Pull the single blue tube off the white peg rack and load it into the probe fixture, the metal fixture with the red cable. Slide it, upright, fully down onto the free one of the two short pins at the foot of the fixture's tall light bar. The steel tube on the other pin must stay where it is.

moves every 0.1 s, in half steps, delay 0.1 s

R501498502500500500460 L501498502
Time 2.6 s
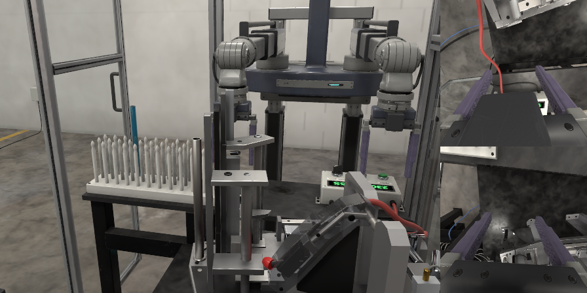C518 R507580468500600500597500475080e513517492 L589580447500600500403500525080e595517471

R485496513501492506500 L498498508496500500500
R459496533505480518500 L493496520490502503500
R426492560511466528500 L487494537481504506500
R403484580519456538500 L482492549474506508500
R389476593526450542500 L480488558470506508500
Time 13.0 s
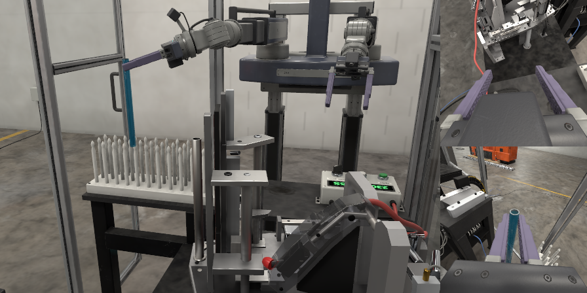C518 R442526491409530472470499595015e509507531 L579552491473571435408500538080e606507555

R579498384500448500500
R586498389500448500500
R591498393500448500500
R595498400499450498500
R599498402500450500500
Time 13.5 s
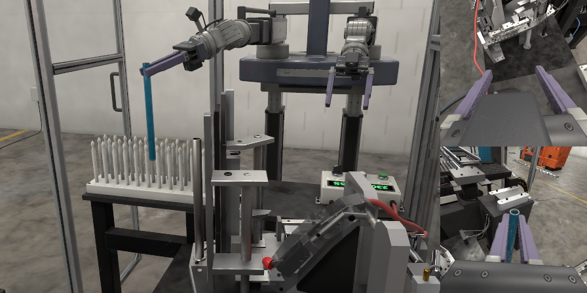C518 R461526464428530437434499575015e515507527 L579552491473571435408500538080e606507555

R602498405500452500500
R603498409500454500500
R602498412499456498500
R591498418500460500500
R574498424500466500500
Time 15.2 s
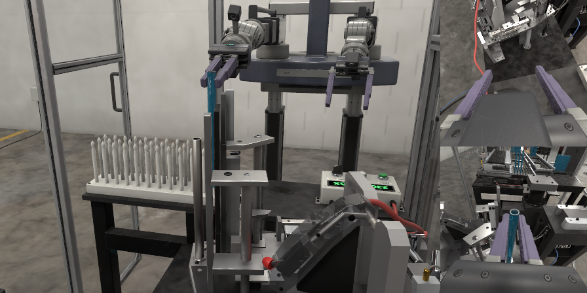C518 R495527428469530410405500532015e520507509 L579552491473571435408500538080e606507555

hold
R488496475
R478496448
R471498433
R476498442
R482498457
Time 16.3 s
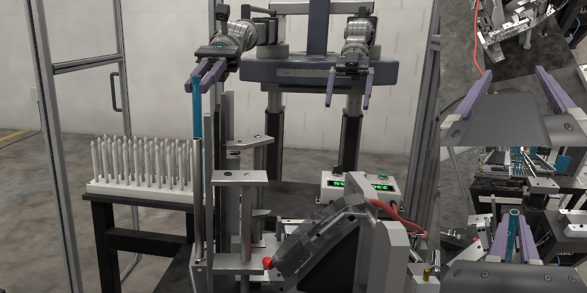C518 R489526414469530410405500532015e514507494 L579552491473571435408500538080e606507555

hold
R501498502
R501506502e500508500 L500506500e500508500
R501520502e500522500 L500520500e500522500
R501538502e500538500 L501538502e499538498
R500552500e499548498 L501554502e498548497
R500564500e498552497 L501564502e498552492
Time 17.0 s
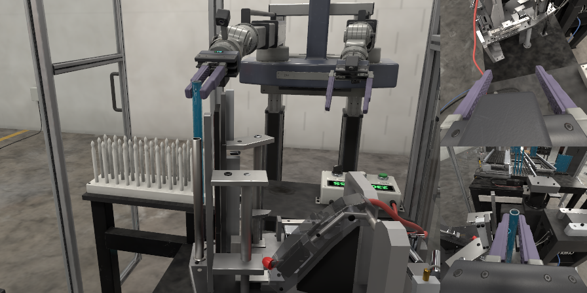C518 R489531414469530410405500532015e514513494 L579556491473571435408500538080e606513555

R500562500e498552497 L500562500e498552492
R501558502e499552498 L500558500e498552497
R501554502e500550500 L501556502e499550498
R501552502e500550500 L501554502e500550500
R501552502e500552500 L501554502e500552500
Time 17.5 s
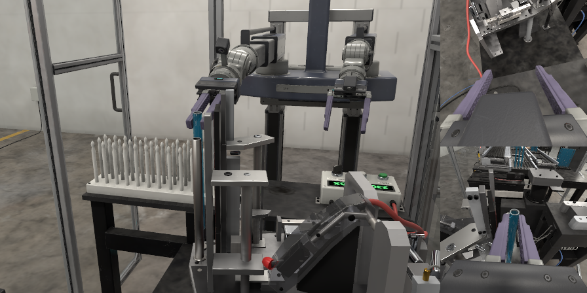C518 R489545414469532410405500532015e514526494 L579570491473572436408500538080e606526554

R501544502e499550503 L500546500e502550503
R501530502e499540503 L500532500e503540505
L501514502
hold
hold
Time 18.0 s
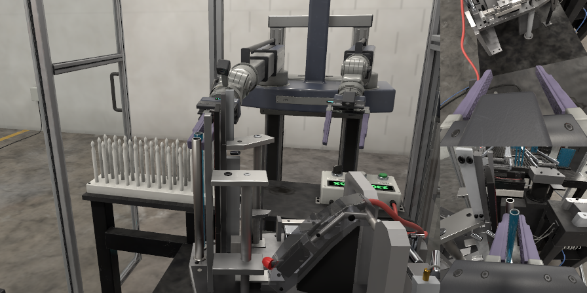C518 R489552414469529409405500532015e514533495 L579578491473571435408500538080e606533555

hold
R500502500
R500502500502500499510
R500502500502500499507
hold
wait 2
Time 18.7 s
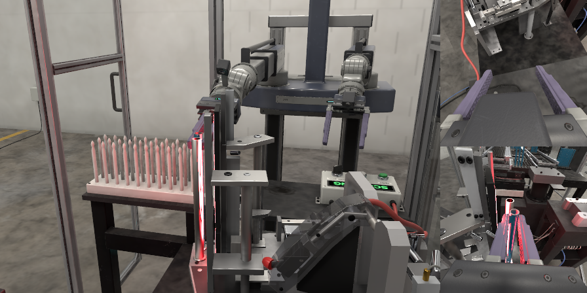C518 R489552414469530410405500532022e514533494 L579578491473571435408500538080e606533555

hold
hold
hold
hold
hold
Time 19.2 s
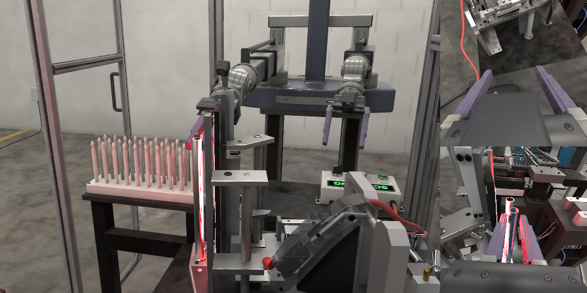C518 R489552414469530410405500532022e514533494 L579578491473571435408500538080e606533555

hold
R504494511498500501500
R508490526497500502500
R515486547495500503500
R519482565492500502500
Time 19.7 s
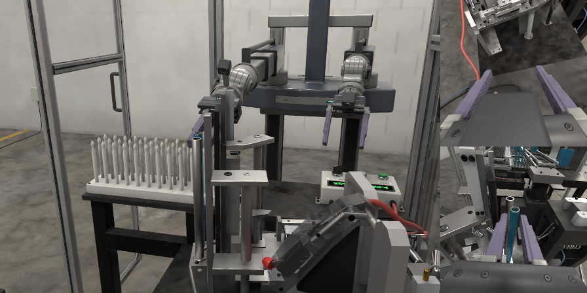C518 R490551418469528409405500532022e516533499 L579578491473571435408500538080e606533555

R525482589492500502500
R530484609494500501500
R530488614497500502500
R530490605497500502500
R525494580
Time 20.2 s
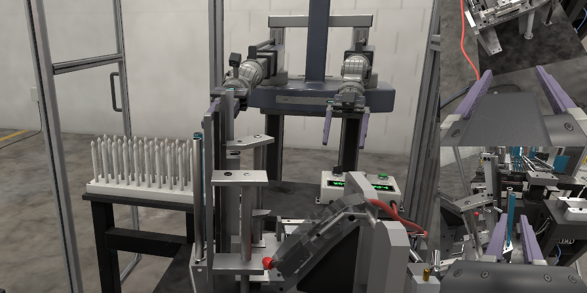C518 R496548441469524408405500532022e522533523 L579578491473571435408500538080e606533555

R518496556
R510498529
hold
hold
hold
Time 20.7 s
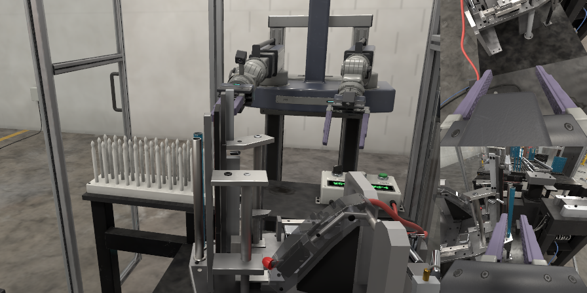C518 R499548448469523408405500532022e525533530 L579578491473571435408500538080e606533555

hold
hold
hold
hold
hold
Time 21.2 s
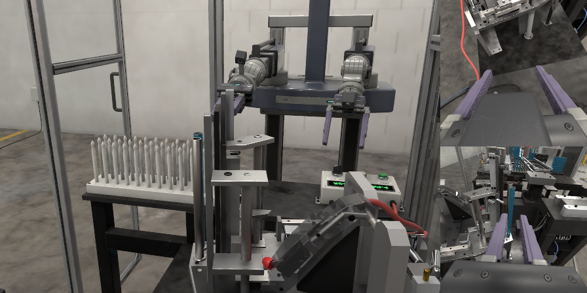C518 R499548448469523408405500532022e525533530 L579578491473571435408500538080e606533555

hold
hold
hold
hold
hold
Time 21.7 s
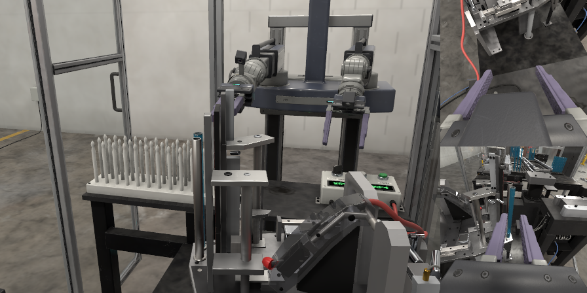C518 R499548448469523408405500532022e525533530 L579578491473571435408500538080e606533555

done
